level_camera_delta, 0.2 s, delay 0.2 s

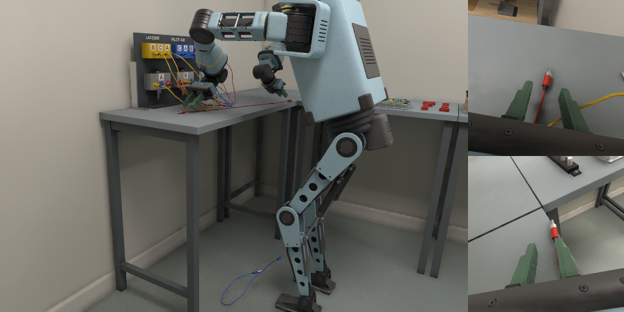R 263 215 1955, 59 58 56, 68 1 -73, 27. L -181 220 1535, -53 58 -62, -75 1 66, 40. Base. Camera 1107, 1 28 96, 100 -3 0

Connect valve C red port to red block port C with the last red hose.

R500500500 L483520472500504500500 B500500500
